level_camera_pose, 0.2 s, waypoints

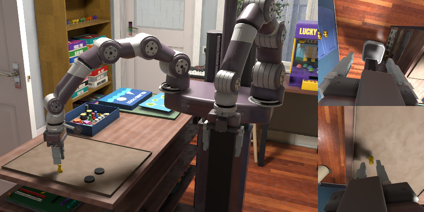R -373 671 1241, 0 100 1, 3 -1 100, 30. L 210 524 1052, 0 100 0, -92 0 39, 94. Base. Camera 738, 1 34 94, 100 -2 0
R407668560500600501503499600030 L553631513500600500408500539094 B500500500

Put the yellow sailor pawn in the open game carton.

R407670560
